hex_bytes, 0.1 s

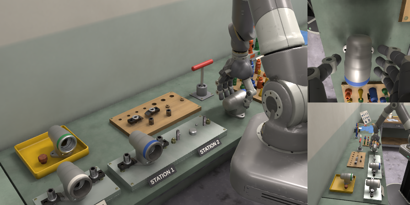R 301 671 1162, 0 100 0, -56 0 83, 82, tips 0 -54 176, 30 51 178, 0 51 178, -30 51 178. Camera 1567, -2 50 86, 100 5 0

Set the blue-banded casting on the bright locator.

8007FF80C800800800875800800800800800800800800800800800800
